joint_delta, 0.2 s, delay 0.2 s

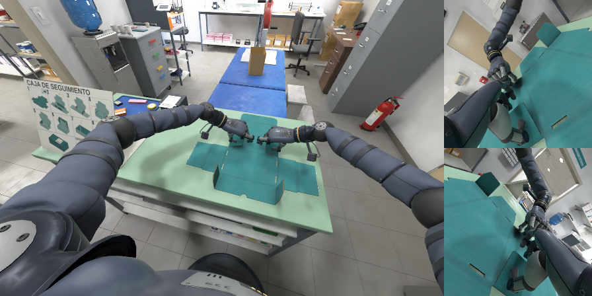R joints 70 30 -83 68 128 -47 -84, 615 -38 26, 19 33 -92, -8 94 32, 30, tips 17 16 107, 16 78 108, 6 44 75, -10 40 66, -21 39 60. L joints 73 34 -87 70 133 -46 -86, 616 68 24, 20 -32 -93, 5 95 -31, 30, tips 16 -16 107, 16 -77 108, 6 -44 75, -10 -40 66, -21 -39 59. Torso joints 684. Base. Head 16 49. Camera 124 22 533, 64 19 -75, 28 -96 0

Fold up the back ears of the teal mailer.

R487495505490499501487501t500499500i500500500m500500500r500500500l500500500 L486495505491498502488499t500501500i501500500m500500500r500500499l500500500 B500500500
